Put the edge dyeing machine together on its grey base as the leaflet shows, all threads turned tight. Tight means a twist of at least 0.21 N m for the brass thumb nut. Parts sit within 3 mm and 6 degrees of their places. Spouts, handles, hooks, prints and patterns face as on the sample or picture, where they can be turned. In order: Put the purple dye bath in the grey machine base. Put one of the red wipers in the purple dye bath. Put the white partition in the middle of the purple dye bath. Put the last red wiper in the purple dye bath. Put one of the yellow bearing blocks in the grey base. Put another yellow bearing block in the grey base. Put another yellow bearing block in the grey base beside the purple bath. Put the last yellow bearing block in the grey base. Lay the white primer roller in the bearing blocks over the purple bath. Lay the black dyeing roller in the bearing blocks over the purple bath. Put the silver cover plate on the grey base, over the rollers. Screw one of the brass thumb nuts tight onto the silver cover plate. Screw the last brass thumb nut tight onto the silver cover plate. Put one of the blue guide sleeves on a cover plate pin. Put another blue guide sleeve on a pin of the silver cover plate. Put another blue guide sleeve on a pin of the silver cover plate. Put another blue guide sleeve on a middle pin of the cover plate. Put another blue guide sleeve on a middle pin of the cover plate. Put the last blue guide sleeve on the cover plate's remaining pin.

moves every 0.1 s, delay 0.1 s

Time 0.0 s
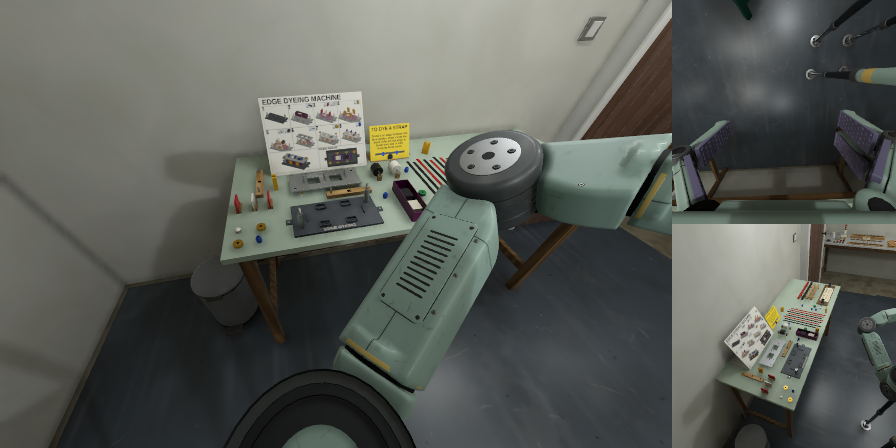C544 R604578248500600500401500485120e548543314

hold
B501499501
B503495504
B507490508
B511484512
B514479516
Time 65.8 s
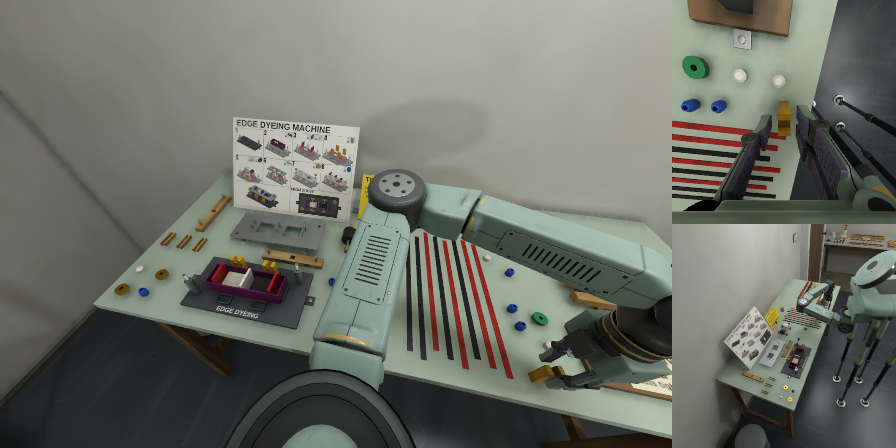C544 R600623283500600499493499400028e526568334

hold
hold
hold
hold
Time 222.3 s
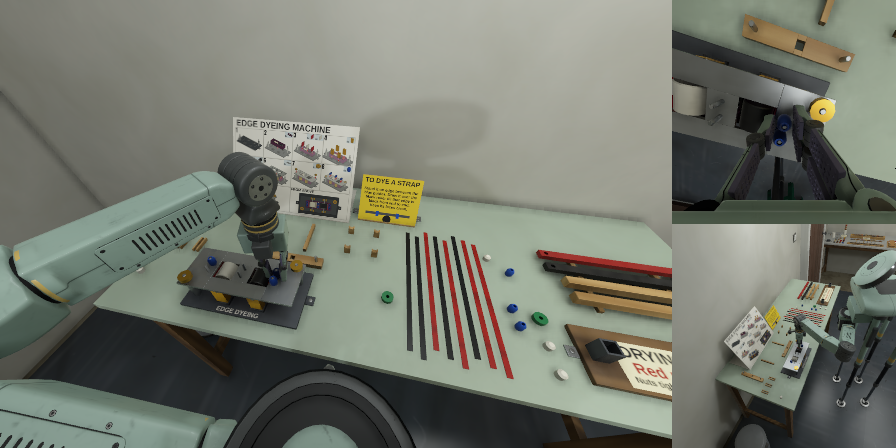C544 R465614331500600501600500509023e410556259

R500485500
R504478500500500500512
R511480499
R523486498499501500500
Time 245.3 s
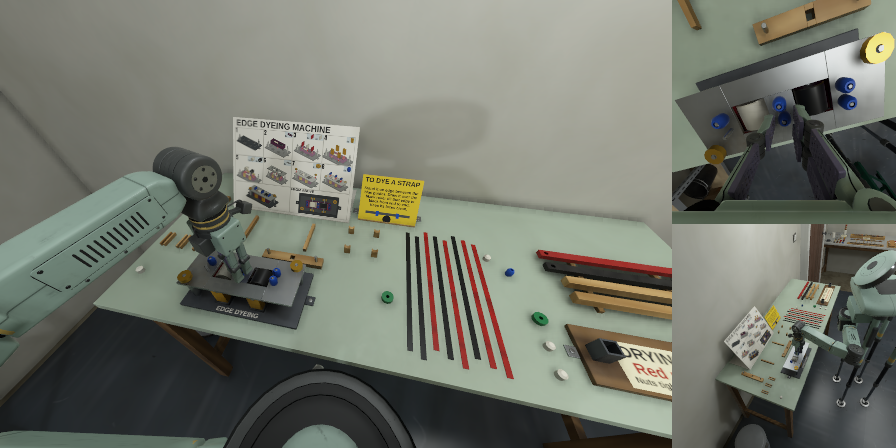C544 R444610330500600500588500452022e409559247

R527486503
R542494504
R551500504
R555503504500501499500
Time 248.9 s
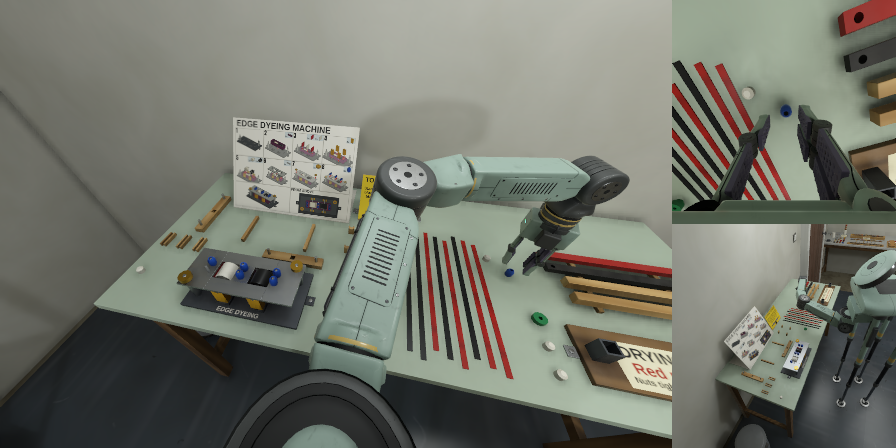C544 R617623343500600500585500448035e527561332

R500501500
R502507500
R503513500
R502516500
R501516500
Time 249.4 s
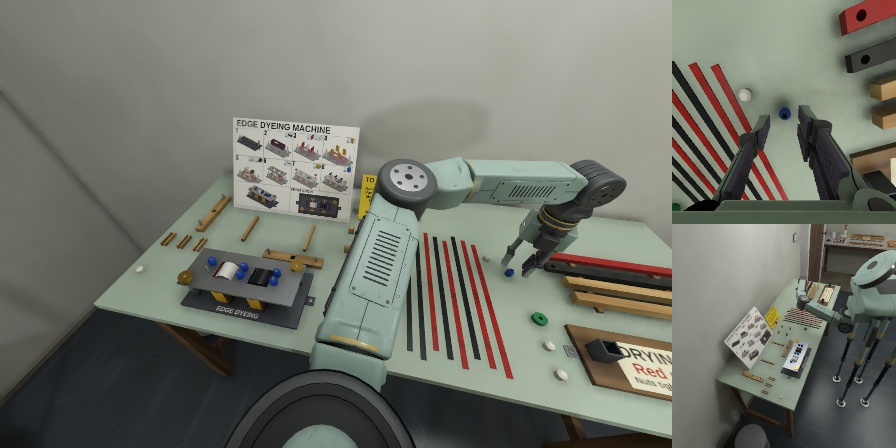C544 R617626343500600500585500448035e527563332

R500515500
R500512500
R500507500
hold
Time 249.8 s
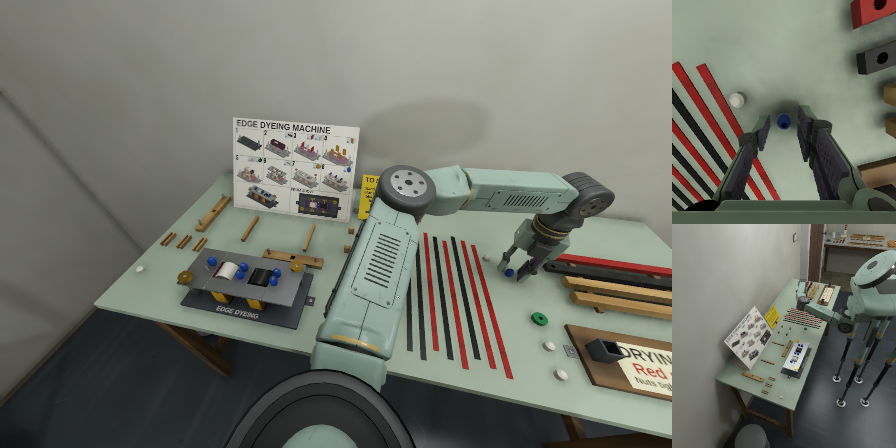C544 R617632343500600500585500448035e528566333

hold
R500500500500500500464
hold
hold
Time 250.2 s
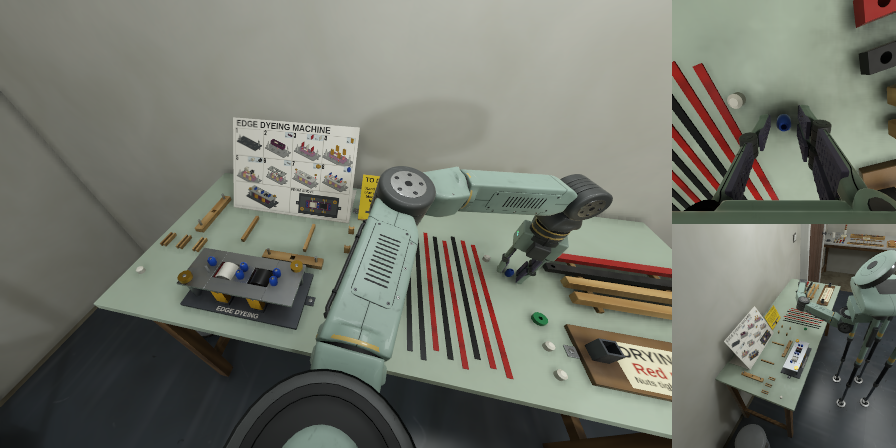C544 R617633343500600500585500448032e528566333

hold
hold
hold
hold
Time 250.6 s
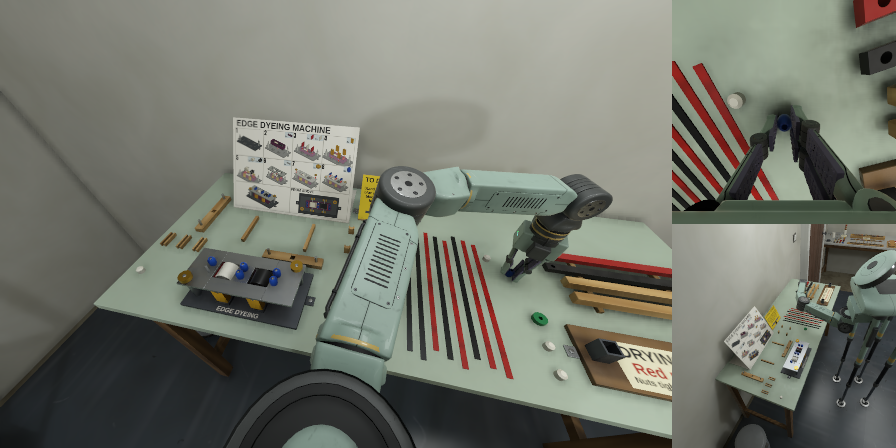C544 R617633343500600500585500448016e528566333

hold
hold
hold
R498490500
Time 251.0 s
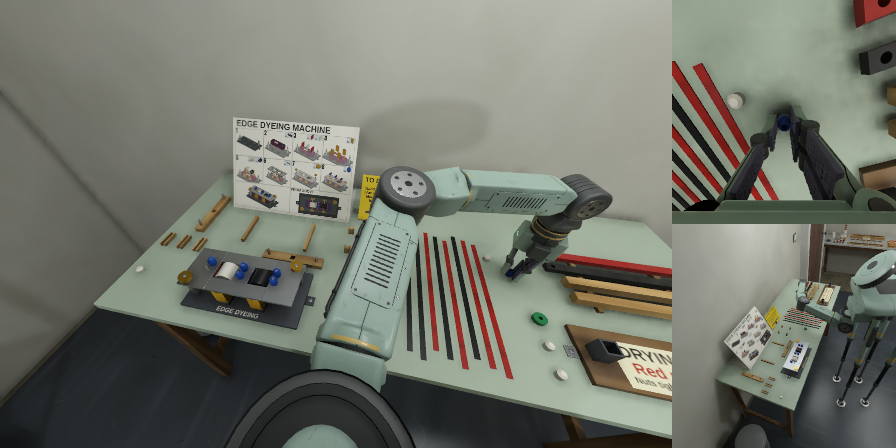C544 R617633343500600500585500448015e528566333

R494481500
R480477499
R464482498
R451486498
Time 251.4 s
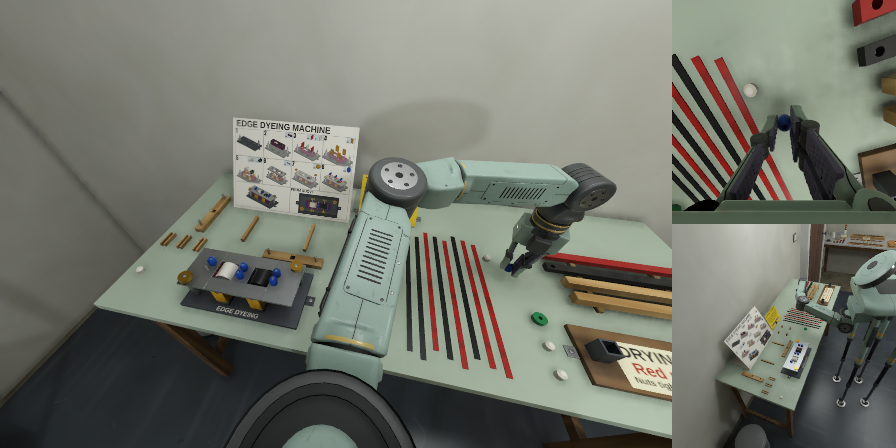C544 R612626343501600501585500448015e523562334

R446490497e447492507
R443491497499499501500e445494504
R443492498
R442493498
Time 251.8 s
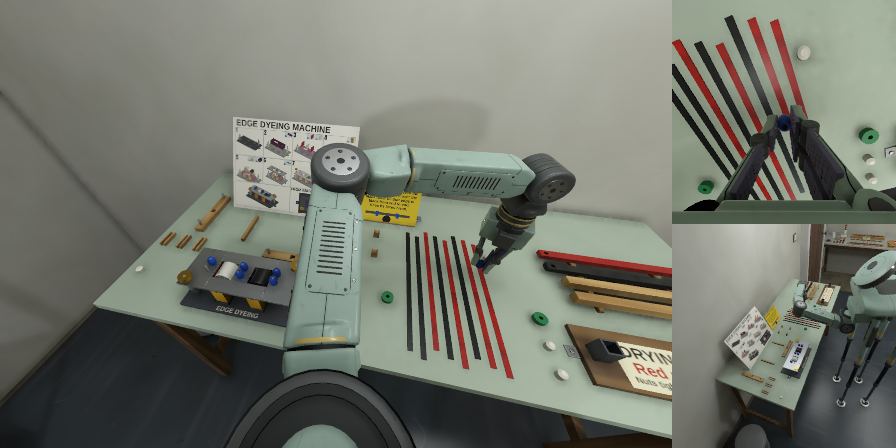C544 R589621342501600501586500448015e501557336

R443493497
R442492497
R442492497499499501500
R443493497
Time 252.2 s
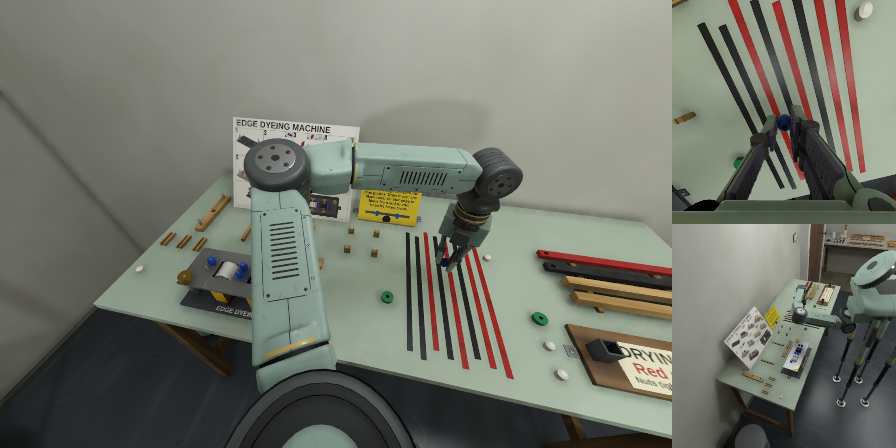C544 R561617341501600501586500449015e471553332

R444493497
R442492497
R442492497
R442493497e451505468
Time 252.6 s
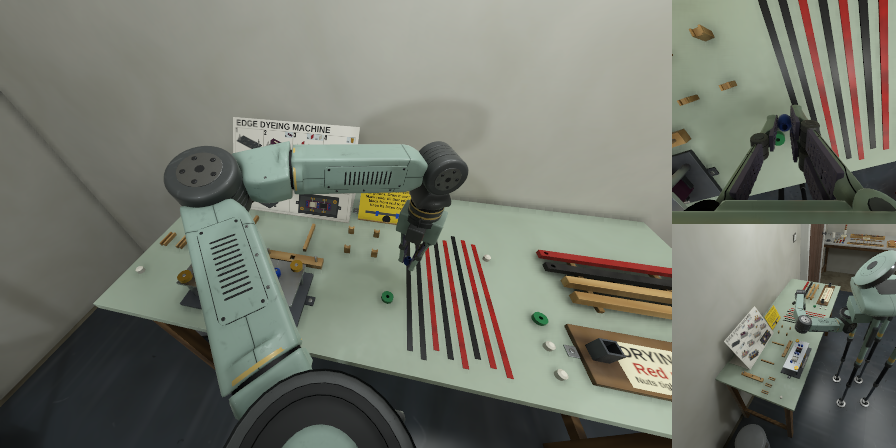C544 R540614340501600500586500449015e454553324

R444493497
R443492498499499500500
R444492498
R443492497500499501500
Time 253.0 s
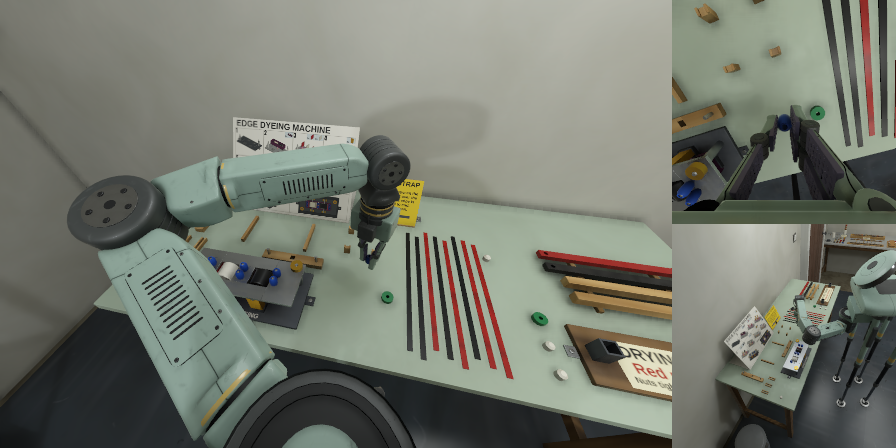C544 R516611339501600500587499450015e434555309

R442493497
R444493497
R443493497e475513457
R444492498e480509458
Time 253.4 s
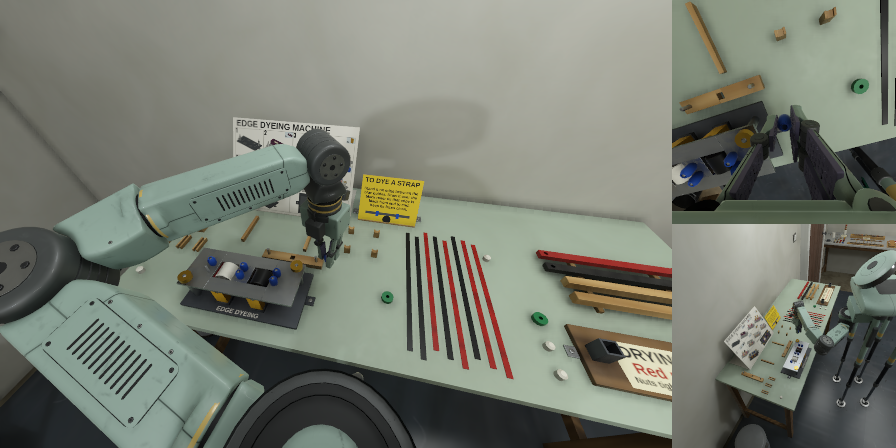C544 R492608337501600500587500450015e419558289

R443492498e485494453
R445492497500499501500e489490454
R445492497
R443492498e494497462
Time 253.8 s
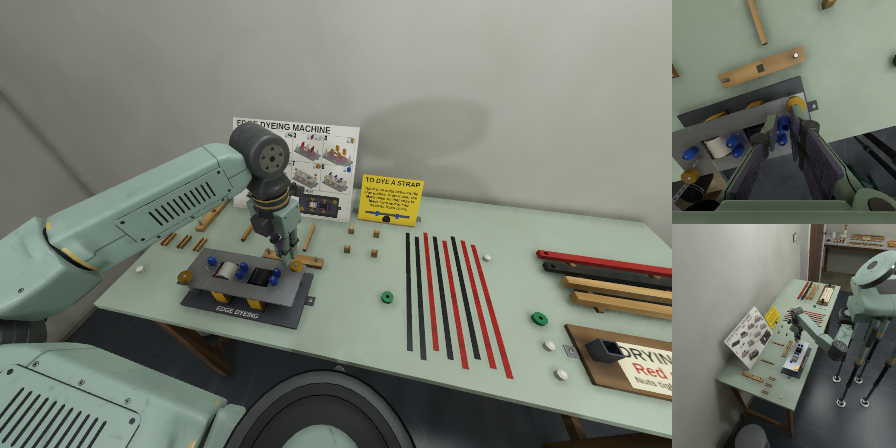C544 R468604336500600500587500451015e411558270

R444493498e498489464
R443492497e499493469
R445493497500499500500e498502475
R445496498e499502480
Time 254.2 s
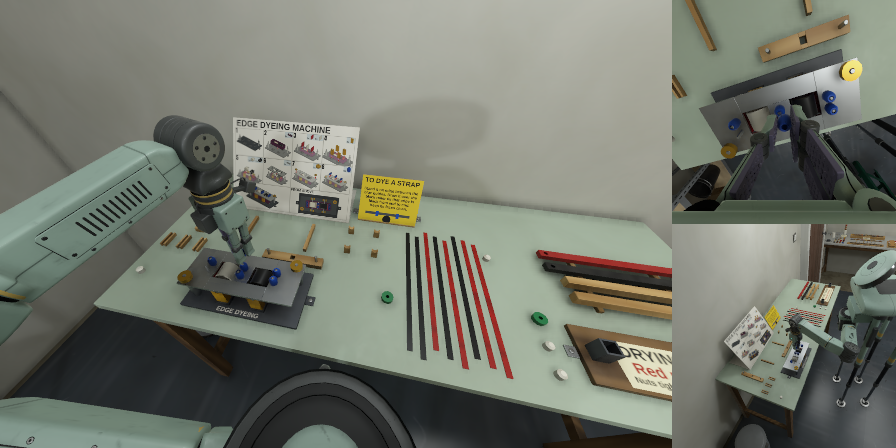C544 R443601335501600500587500451015e409557254

R449500498e503490482
R463506498e503490487
R476511499
R490513500
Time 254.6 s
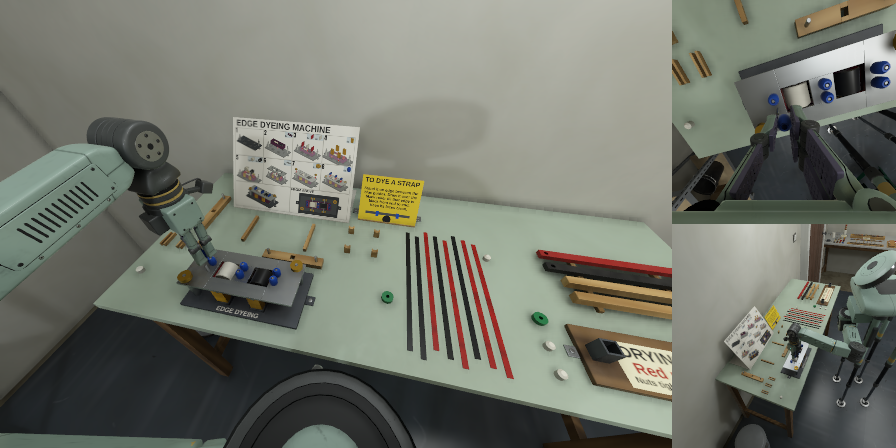C544 R424603334501600500588499452015e409556246

R497511500
R500506500
hold
hold
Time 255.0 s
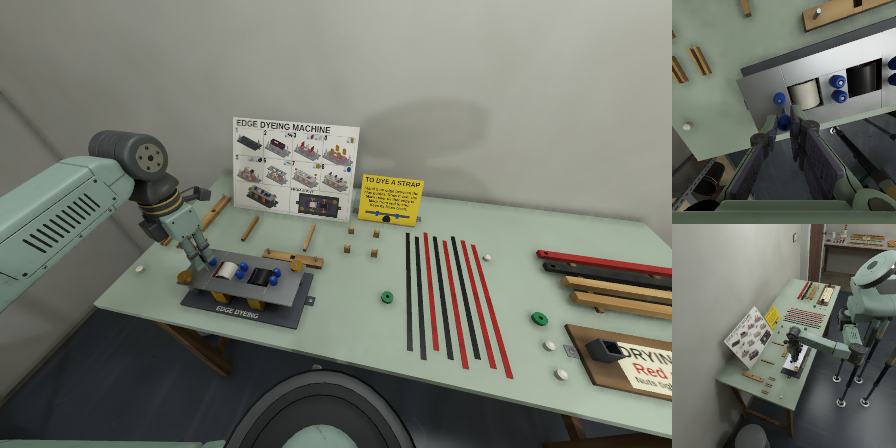C544 R423606334500600500588500452015e409557246

hold
R501504501
R501507501
R500509501
R500508501
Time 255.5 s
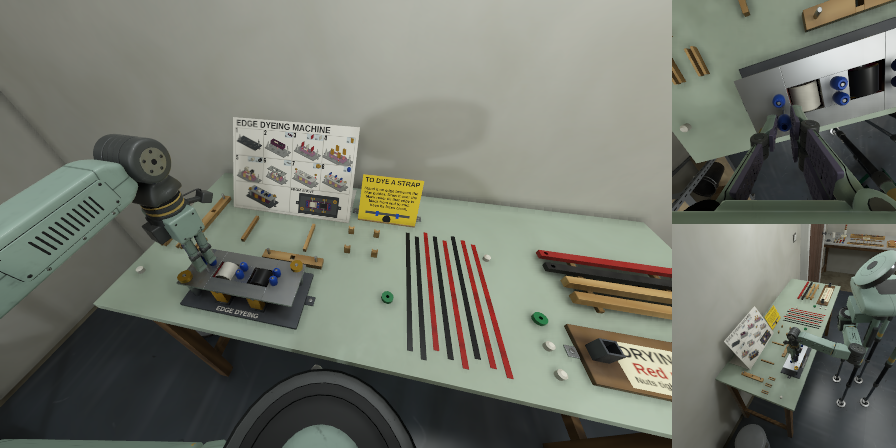C544 R423608334500600500588500452015e409558246

hold
hold
hold
R500505500
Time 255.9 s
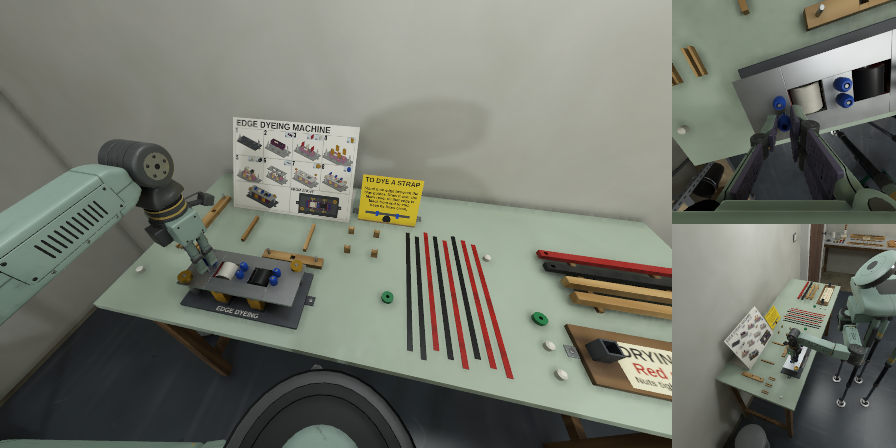C544 R423609335500600500588500452015e409559246

R500511500
R500512500
R500510500
R500506500
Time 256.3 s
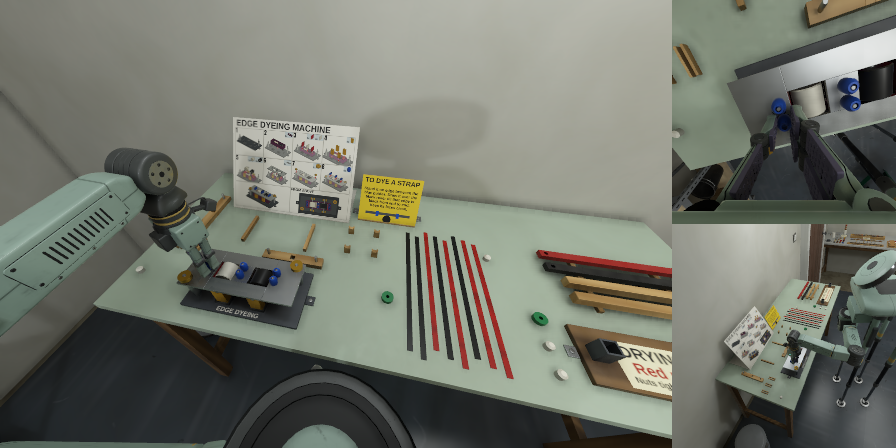C544 R423613335500600500588500452015e408561246

hold
hold
R500500500500500500510
R500500500500500500507
hold
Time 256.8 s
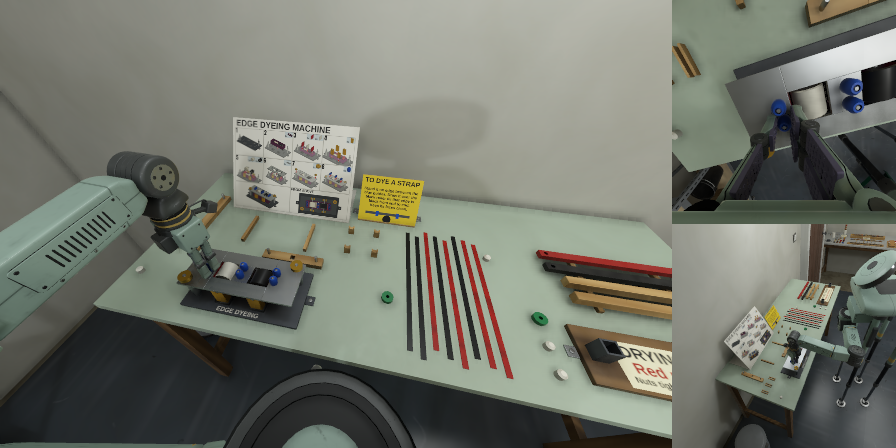C544 R423614335500600500588500452016e408561246

hold
R500498500
R500488500
R500476500
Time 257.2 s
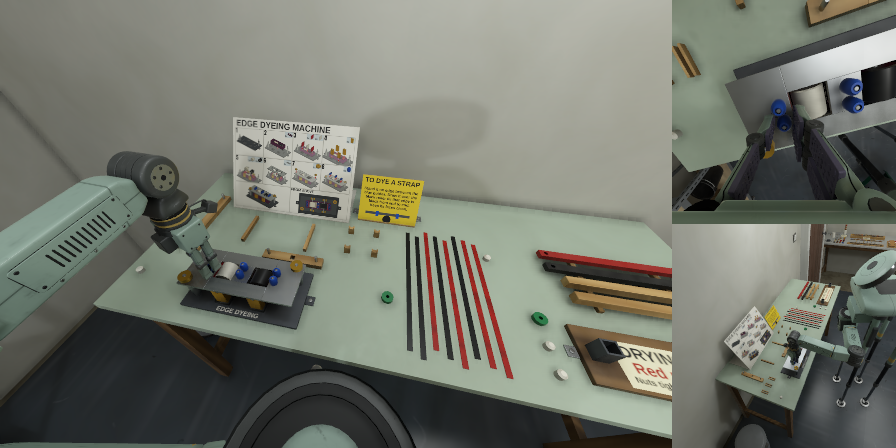C544 R423614335500600500588500452022e408561246

R500465500
R500461500
R500465500
R500474500
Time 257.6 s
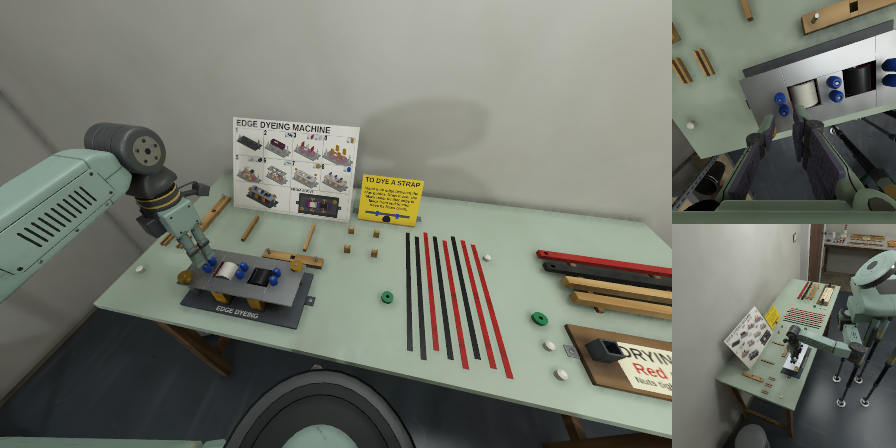C544 R423601335500600500588500452022e410555246

R500487500
hold
R500500500
hold
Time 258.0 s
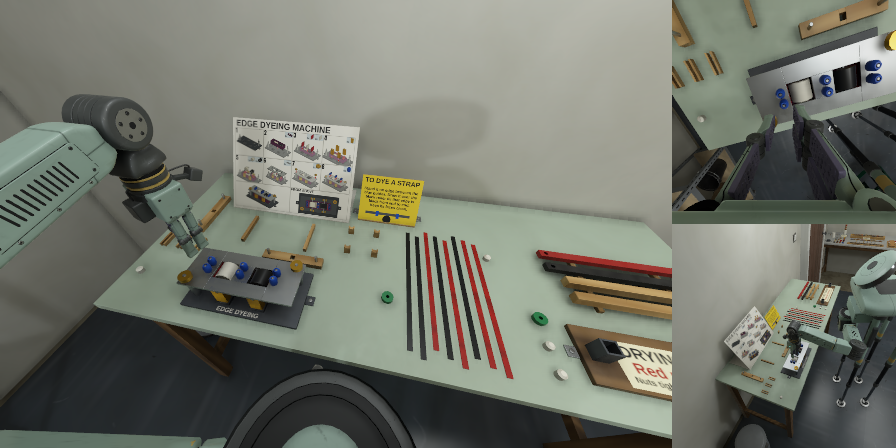C544 R423594335500600500588500452022e411551247

hold
hold
hold
hold
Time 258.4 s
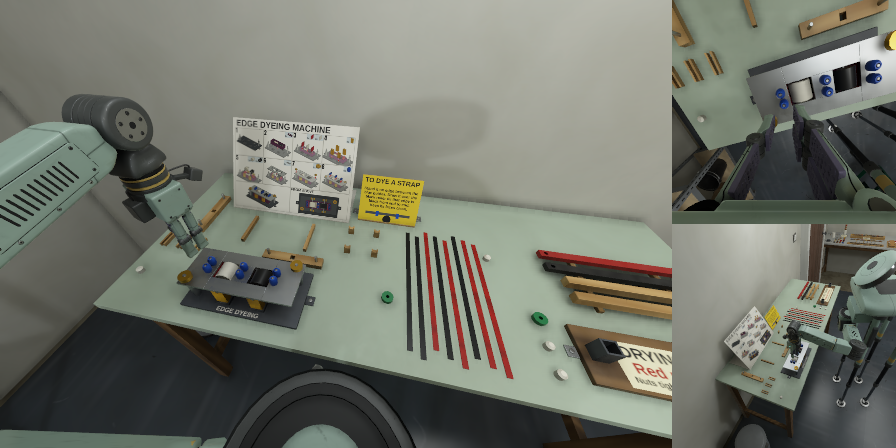C544 R423594335500600500588500452022e411551247

hold
hold
hold
hold
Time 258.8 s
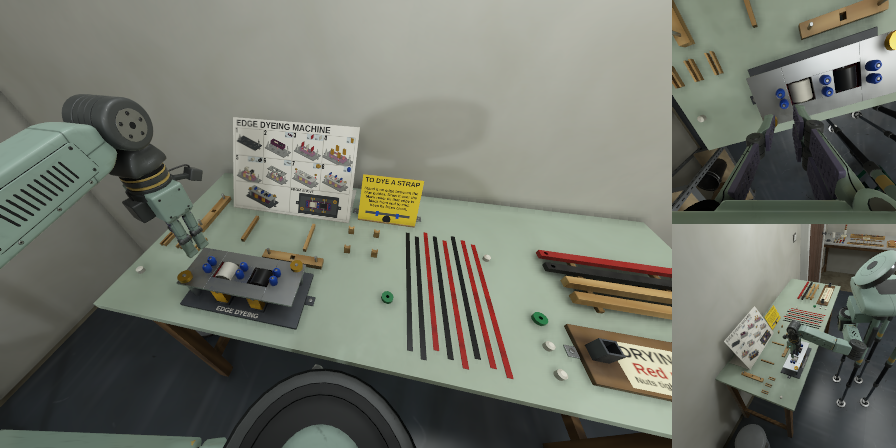C544 R423594335500600500588500452022e411551247

done
